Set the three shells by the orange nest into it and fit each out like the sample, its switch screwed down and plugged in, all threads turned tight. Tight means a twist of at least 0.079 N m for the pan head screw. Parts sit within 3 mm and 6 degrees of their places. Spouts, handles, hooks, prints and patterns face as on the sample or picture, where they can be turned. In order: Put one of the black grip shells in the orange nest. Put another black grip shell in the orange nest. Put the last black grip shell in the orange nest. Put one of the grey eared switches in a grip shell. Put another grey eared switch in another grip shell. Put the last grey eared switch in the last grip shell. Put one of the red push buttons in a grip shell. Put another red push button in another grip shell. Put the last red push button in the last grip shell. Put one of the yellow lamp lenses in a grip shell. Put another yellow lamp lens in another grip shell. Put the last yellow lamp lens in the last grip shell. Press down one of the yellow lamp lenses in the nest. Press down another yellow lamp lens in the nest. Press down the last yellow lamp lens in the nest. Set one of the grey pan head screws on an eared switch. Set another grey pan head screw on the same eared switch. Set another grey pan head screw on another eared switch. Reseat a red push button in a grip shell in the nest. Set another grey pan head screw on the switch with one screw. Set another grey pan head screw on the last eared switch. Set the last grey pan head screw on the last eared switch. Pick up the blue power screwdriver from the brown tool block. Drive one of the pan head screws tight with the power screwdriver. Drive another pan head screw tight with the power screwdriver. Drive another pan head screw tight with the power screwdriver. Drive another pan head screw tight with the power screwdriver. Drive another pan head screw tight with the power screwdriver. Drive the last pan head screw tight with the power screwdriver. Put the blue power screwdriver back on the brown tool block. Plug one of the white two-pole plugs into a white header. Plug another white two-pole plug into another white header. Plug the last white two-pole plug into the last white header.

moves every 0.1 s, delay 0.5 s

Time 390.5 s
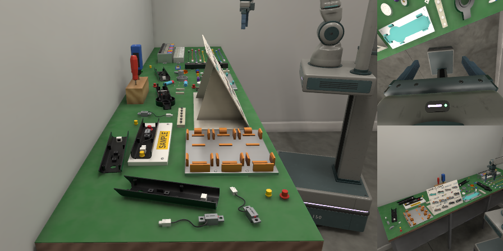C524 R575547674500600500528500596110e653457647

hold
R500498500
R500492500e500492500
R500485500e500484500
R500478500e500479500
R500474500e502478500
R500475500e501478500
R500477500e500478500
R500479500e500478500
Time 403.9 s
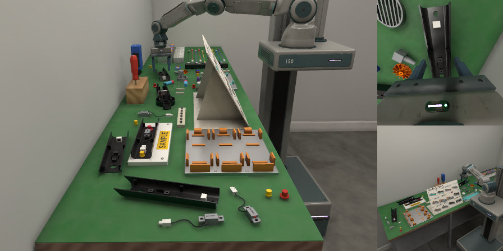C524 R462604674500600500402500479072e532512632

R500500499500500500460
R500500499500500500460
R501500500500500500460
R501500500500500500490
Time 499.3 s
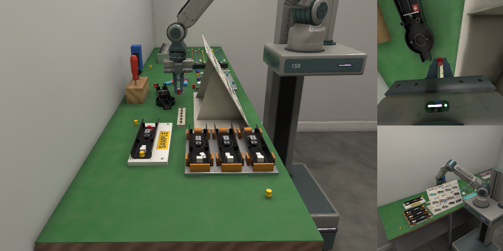C524 R489594544500600500600500506012e553475542

R500500444499501501500
R500500443500502501500
R500500443500502500500
R500500444
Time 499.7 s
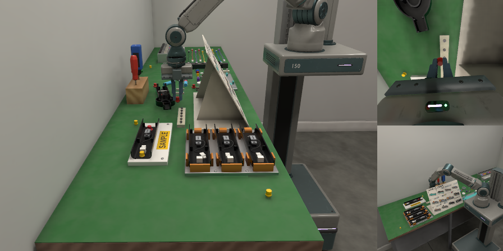C524 R489594520500600500600500504012e557481530

R503500448499501500500
R510500453499501500500
R524500465499502500500
R536501478
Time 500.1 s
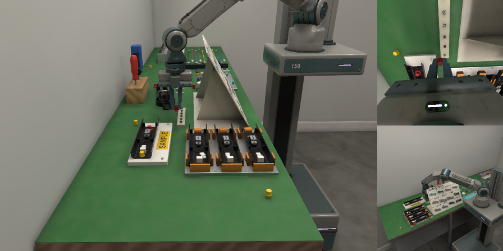C524 R488594496499600500600500502012e560491521

R538504488500501500500
R531509495
R516513499
R505512500
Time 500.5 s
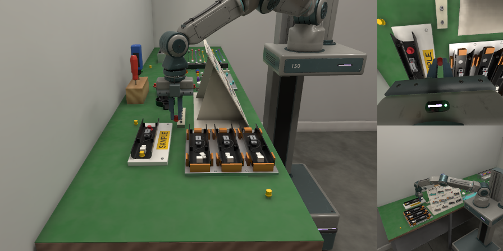C524 R490594474500600500600500500012e561504516

R501508500
R500503500
hold
hold
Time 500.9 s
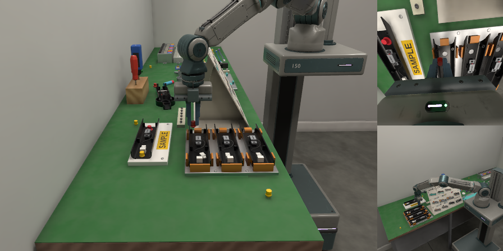C524 R504596468500600500600500498012e570498510

R501504502
R503508503
R504511502
R502510501
